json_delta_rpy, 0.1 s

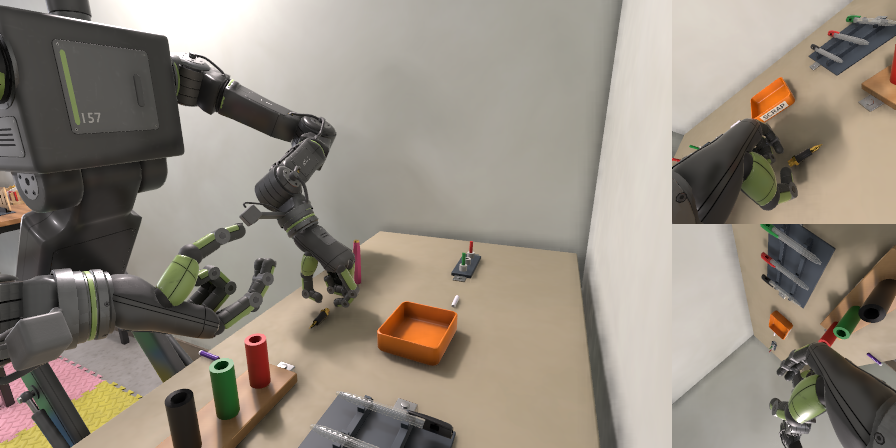R 512 -145 951, 19 88 43, 29 37 -88, 34, tips 15 22 124, 24 71 126, 6 72 125, -10 40 66, -22 39 59. L 479 69 775, -1 -5 -100, -100 -2 1, 11, tips 17 -28 106, 18 -66 107, 6 -43 73, -10 -40 65, -22 -39 59. Base. Camera 786 -435 1087, -47 84 -27, 88 48 -4

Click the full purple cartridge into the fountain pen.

{"right": {"grip": 0.36}, "left": {"position": {"x": -0.5, "y": 0.5, "z": -3.8}, "grip": 0.11, "thumb": {"thumb_x": 0.0, "thumb_y": 2.9, "thumb_z": 0.9}, "index": {"index_x": 0.1, "index_y": -2.2, "index_z": 0.7}, "middle": {"middle_x": 0.0, "middle_y": 0.1, "middle_z": 1.9}, "ring": {"ring_x": 0.0, "ring_y": 0.0, "ring_z": 2.1}, "little": {"little_x": -0.9, "little_y": 0.0, "little_z": 2.0}}}
